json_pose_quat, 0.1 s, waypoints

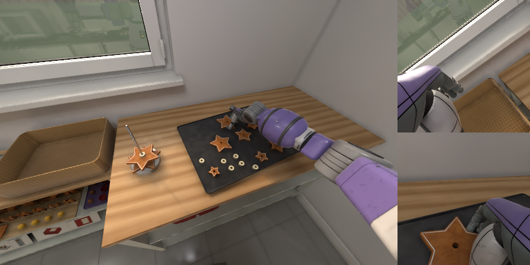R 655 -245 11, 19 36 -91, 89 -46 0, 42, tips 16 8 116, 15 86 116, 6 44 74, -10 40 66. L 440 447 345, 0 -1 -100, -99 -17 0, 96, tips 15 12 123, 21 -106 124, 4 -106 125, -13 -107 122. Base. Camera 141 -10 508, 68 -9 -73, -13 -99 0
{"right": {"position": [0.655, -0.245, 0.011], "rotation": [0.108, -0.837, -0.506, -0.176], "gripper": 0.042, "thumb": [0.016, 0.008, 0.116], "index": [0.015, 0.086, 0.116], "middle": [0.006, 0.044, 0.074], "ring": [-0.010, 0.040, 0.066]}, "left": {"position": [0.440, 0.447, 0.345], "rotation": [0.002, 0.765, -0.644, 0.002], "gripper": 0.096, "thumb": [0.015, 0.012, 0.123], "index": [0.021, -0.106, 0.124], "middle": [0.004, -0.106, 0.125], "ring": [-0.013, -0.107, 0.122]}, "base": [0.000, 0.000, 0.000]}

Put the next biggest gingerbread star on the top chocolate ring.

{"right": {"position": [0.655, -0.245, 0.009], "rotation": [0.110, -0.835, -0.509, -0.178], "gripper": 0.026, "thumb": [0.016, 0.016, 0.116], "index": [0.016, 0.078, 0.120], "middle": [0.006, 0.044, 0.072], "ring": [-0.010, 0.040, 0.064]}, "left": {"position": [0.440, 0.448, 0.345]}}
